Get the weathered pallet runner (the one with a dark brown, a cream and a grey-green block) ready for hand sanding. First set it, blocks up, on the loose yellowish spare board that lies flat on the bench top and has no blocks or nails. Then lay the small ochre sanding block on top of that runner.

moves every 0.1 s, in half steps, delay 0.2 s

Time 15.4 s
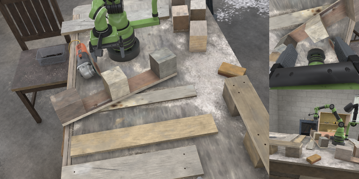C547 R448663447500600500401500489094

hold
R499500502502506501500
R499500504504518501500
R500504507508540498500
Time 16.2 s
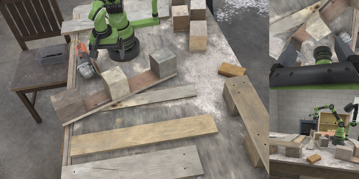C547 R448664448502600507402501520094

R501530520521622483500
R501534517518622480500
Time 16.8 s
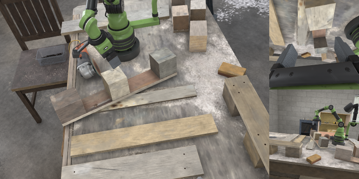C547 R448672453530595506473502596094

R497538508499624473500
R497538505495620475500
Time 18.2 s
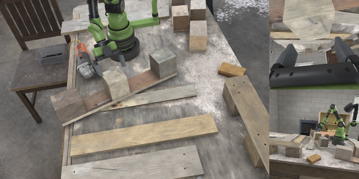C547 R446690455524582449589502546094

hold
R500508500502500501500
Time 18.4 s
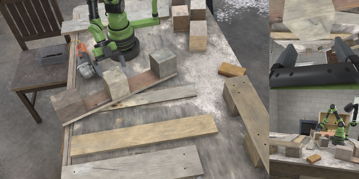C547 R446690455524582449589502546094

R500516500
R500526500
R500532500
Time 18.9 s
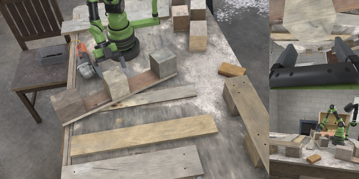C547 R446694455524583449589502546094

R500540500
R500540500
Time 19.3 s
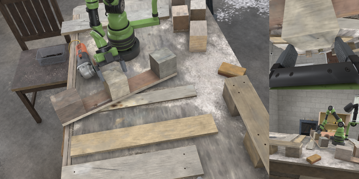C547 R446700455524583450589502546094

R500530500
R500524500
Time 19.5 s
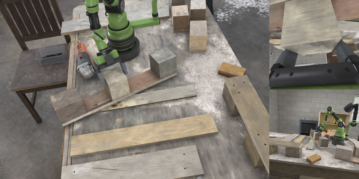C547 R446702455524583449589502546094

hold
hold
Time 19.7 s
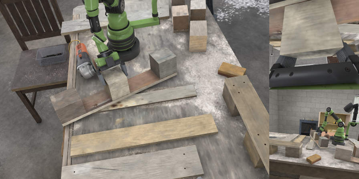C547 R446705455524583449589502545094

hold
R500502500500500500460
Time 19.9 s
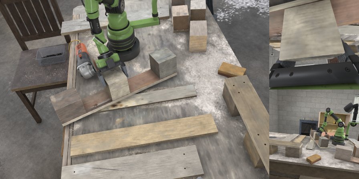C547 R446706455524583449589502545094

R500500500500500500460
R500500500500500500460
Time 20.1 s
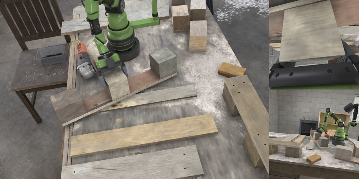C547 R446706455524583449589502545094

R500500500500500500490
R500500500500500500490
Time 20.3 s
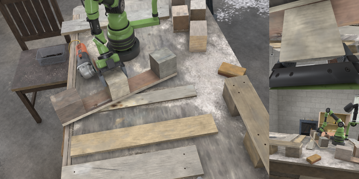C547 R446706455524583449589502546089

R500500500500500500490
hold
hold
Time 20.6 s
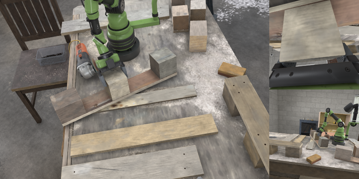C547 R446706455524583449589502546089

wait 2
R500496500
R500490500
R500474500
R500452500
R500428500
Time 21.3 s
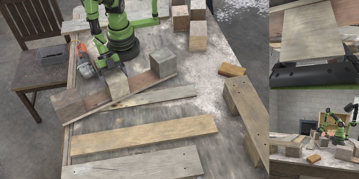C547 R446705455524583450589502546089

R498414499
R497408501
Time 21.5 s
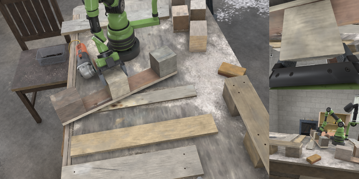C547 R446701455525584451589501546089

R497426501
R496450499
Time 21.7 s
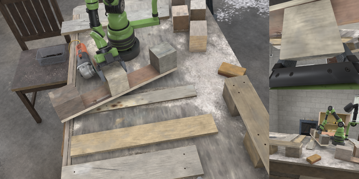C547 R447695456525584451589501546089

R497474498
hold
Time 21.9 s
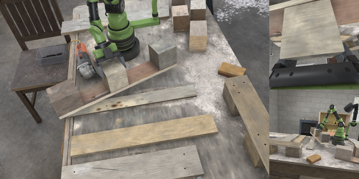C547 R446690456524583450589502546089

hold
hold
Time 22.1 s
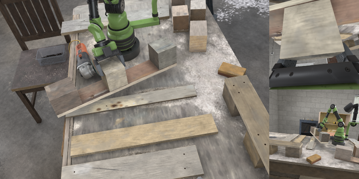C547 R446690455524583450589502546089

R504492493
R509492479
R519494453
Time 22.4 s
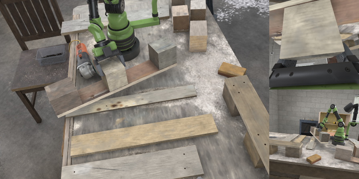C547 R446690455524583450589502546089

R527494429
R538492405
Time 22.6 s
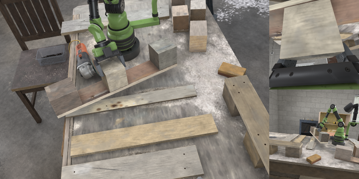C547 R447690453524583450589502546089

R543492390
R544490385498502499500
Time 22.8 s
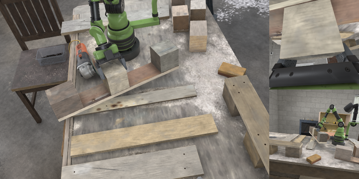C547 R449690447524583450589502546089

R543490387498506499500
R540490390499510502500
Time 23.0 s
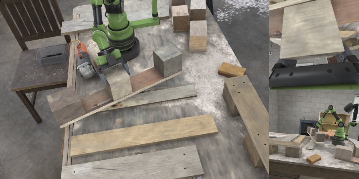C547 R453690438524583450589502546089

R538488391499514502500
R540488387500520500500
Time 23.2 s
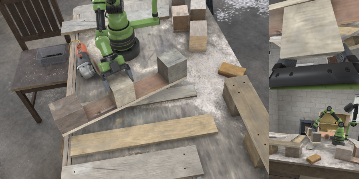C547 R456690429524583450589501545089

R539486385501524498500
R534486393503532499500
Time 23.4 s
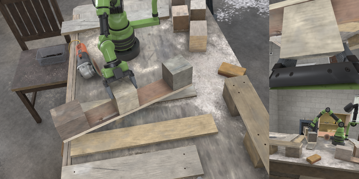C547 R460691420522584450591501541089

R529486404502536501500
R522500422500536500500
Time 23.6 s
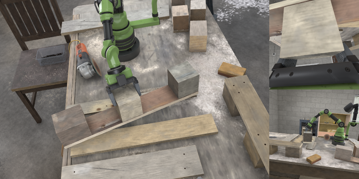C547 R463691410519584449594500535089

R518528440501532498500
R512548460501522496500
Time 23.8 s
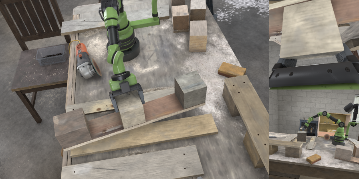C547 R465691403512585449597501524089

R507556478
R502544489
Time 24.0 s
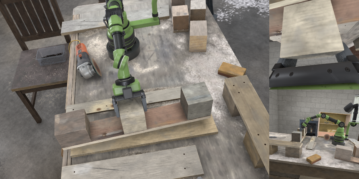C547 R467694398507585448599501514089

R499530494
R499516497499500502500
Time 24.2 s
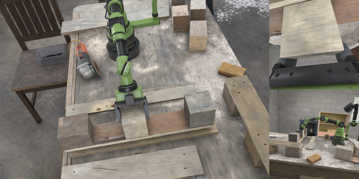C547 R468700396507585448599499511089

R500506500
R501506503
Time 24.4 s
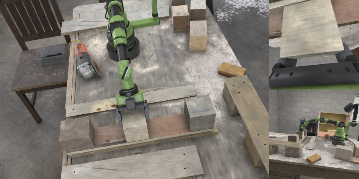C547 R467702396506585447599500511089

hold
hold
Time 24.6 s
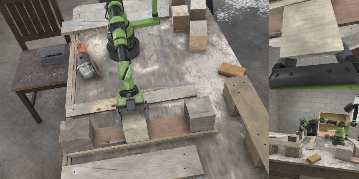C547 R467702396506585447599500511089

R499492502500500500500
hold
hold
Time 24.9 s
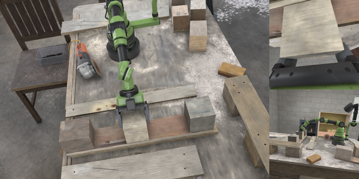C547 R467702396506584447599500511089

hold
R499492502500500500500
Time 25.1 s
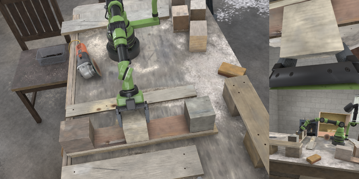C547 R467702396506584447599500511089

hold
hold
hold
